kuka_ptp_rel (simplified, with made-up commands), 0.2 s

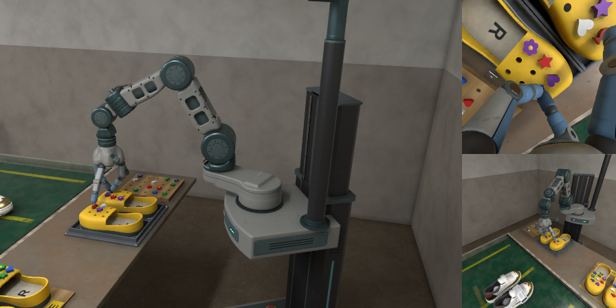R joints 49 -32 22 106 0 52 11, 529 -236 71, 1 0 -100, 88 -47 0, 0, tips 0 -5 157, 113 0 147, 0 9 157, -112 0 147. Torso joints 537. Base. Camera 451 1114 722, -24 -90 -37, -97 25 2

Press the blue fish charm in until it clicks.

SET_index({index_x -4.1, index_y 0.0, index_z 2.4})
SET_ring({ring_x 4.0, ring_y 0.0, ring_z 2.8})
